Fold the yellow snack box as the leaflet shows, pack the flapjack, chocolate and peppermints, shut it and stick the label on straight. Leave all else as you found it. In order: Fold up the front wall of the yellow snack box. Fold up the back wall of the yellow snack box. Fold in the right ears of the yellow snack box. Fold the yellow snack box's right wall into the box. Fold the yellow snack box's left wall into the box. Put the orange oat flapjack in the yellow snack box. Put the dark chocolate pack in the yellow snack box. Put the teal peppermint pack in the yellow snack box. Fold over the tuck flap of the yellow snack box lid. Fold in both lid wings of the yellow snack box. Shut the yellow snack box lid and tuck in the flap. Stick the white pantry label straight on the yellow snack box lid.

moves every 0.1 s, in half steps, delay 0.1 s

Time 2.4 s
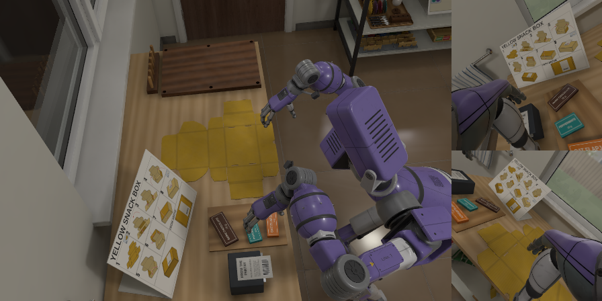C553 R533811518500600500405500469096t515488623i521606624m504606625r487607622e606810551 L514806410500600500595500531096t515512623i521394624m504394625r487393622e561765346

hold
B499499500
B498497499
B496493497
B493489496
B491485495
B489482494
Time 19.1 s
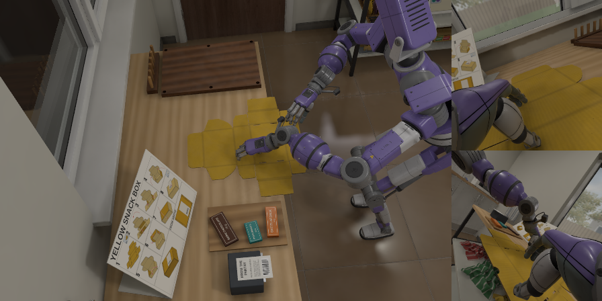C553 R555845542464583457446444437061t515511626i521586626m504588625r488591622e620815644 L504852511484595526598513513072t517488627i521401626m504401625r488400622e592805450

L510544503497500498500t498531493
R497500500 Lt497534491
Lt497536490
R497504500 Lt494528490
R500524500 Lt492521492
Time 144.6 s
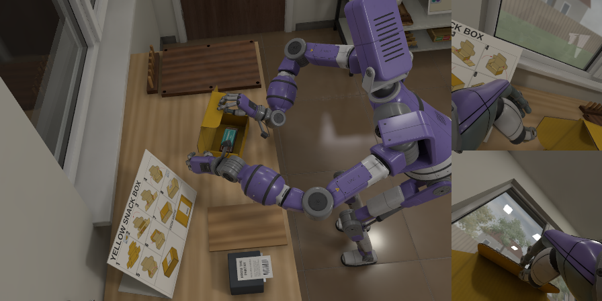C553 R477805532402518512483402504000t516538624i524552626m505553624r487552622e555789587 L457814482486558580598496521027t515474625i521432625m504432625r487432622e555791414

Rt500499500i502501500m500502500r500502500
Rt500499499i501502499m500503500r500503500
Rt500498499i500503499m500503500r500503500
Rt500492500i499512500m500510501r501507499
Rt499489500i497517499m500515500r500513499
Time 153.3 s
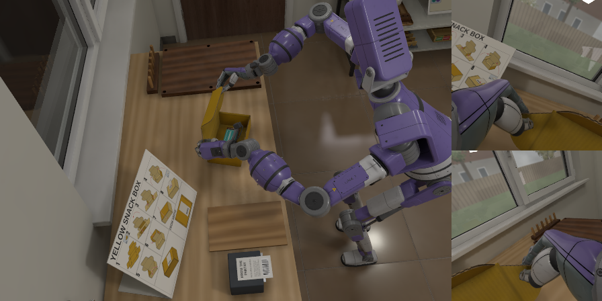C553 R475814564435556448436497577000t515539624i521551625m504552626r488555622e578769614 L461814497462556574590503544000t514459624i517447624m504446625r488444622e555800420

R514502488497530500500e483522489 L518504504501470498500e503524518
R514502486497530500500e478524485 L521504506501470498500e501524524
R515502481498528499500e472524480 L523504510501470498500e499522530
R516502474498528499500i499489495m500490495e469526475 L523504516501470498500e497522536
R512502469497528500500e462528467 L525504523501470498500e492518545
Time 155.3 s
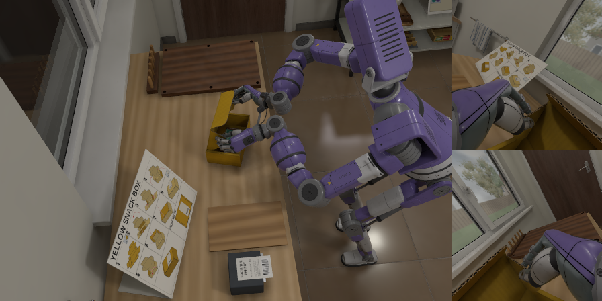C553 R487819551408537490486491599000t516539624i521555626m504552625r488551621e565796597 L477819503418536545551509586000t516458624i522443626m504446625r488447621e559817437

R523536487503496525500t497509497m500497499e533574491 L526534506504504524500t496493497e535540492
R519538489503496525500e541578487 L525538504504502524500i499508498e543546501
R519540492505498522500e547578486 L522540502504502521500e546548503
R518540497505498519500t497508497i500494498e548570485 L518538499503504518500t497493497e543542504
R510528497503498512500m500496498e534546489 L510528500501504511500e529526502
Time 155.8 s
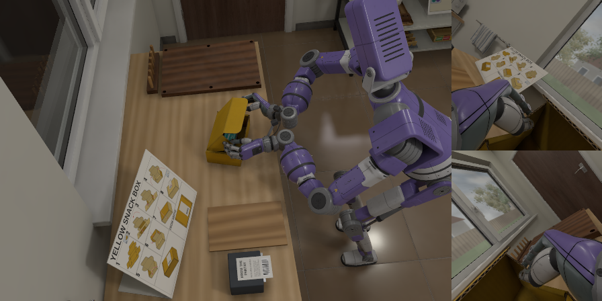C553 R493826550402516491488484598000t516539624i521555626m504552626r488551621e576815594 L483827502413516546549516586000t514460624i522443626m504446625r488447621e570828436

Rt497508497
Ri499493498 Lt499493498
R498504496i499494498
Rt498506498i499496499m500497499
Rt499502499i500499499m500499499
Rt500499500i501501500m500501500r500501500
Rt500499500i501501500m500501500r500502500
Rt500498500i500502500m500502500r500503500
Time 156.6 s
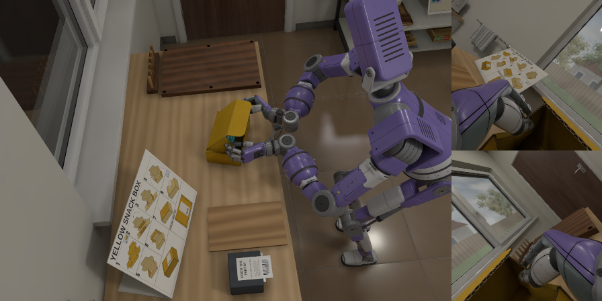C553 R493828551401514491488484598002t516538624i522556626m504554626r488552621e578818594 L483828502413514547549517586000t514460624i522443626m504446625r488447621e571829436

Rt500497500i500502500m500502500r500503500
Rt500494500i500505499m500507499r500507500
Rt500489500i499511499m500514500r500512501
Rt500485500i499517499m500518499r500517501 Lt500493498i499509497
Rt500483500i499517500m500517500r500518501
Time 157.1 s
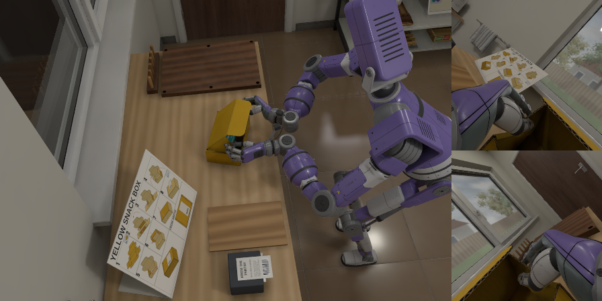C553 R493828550402515490487484598021t515529624i521566625m504565626r488563621e578818594 L483828502413514547549517586000t514460624i522444626m504446625r488447621e571829436

Rt500482500i500515500m500516500
Rt500482500i500514500m500515500r500517500
Rt500489500r499514500
hold
Rm500502500
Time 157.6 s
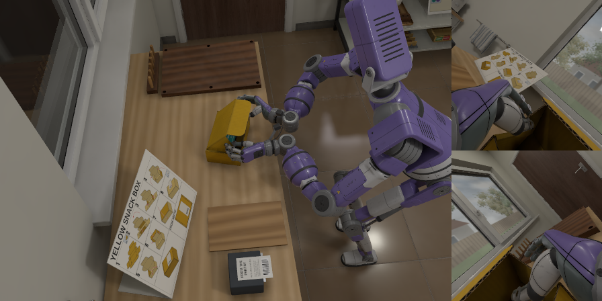C553 R493828550402515490487484598068t515505624i521588625m504588625r488588622e578818594 L483828502413514547549517586000t515460625i522444626m504447625r488447621e571829436

hold
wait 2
R504500501
R526498503e522512507
R544494509500498497500e545520518
R536492526497488488500e559502542
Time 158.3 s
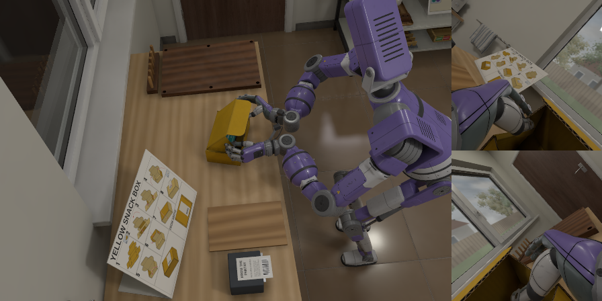C553 R497828550402515490487484598070t515504624i521589625m504589625r487590622e582820595 L483828502413514547549517586000t515460625i522444626m504447625r488447621e571829436

R519492541493478477500e563474565 Lt501492497i498509496m500501499
R501492550489470468500e561452574
R493492551489468466500e556438570
R487492551489466466500e548422569
R483494548489466463500
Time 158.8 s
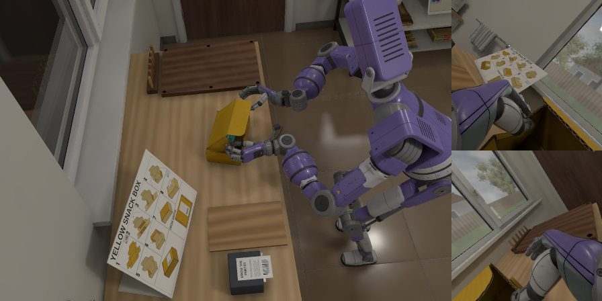C553 R500826561414537466462498593070t515504624i521589625m504589625r487590622e598807613 L483828502413514547549517585000t515460624i521445625m504446625r488447621e571829436

R473494534489468463500
R460492524489468463500
R448494510487468464500
R440492501487470464500
R433492495489468463500
